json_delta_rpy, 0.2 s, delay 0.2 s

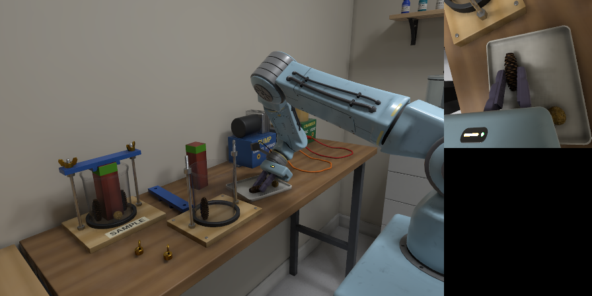R 572 -114 20, 17 74 -65, 97 -23 0, 20. Base. Camera 32 588 406, 67 -68 -28, -72 -69 -4

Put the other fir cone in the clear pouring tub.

{"arm": {"position": {"x": 0.2, "y": 2.6, "z": 9.2}, "rotation": {"roll": -6.8, "pitch": -11.4, "yaw": 6.8}, "grip": 0.24}}
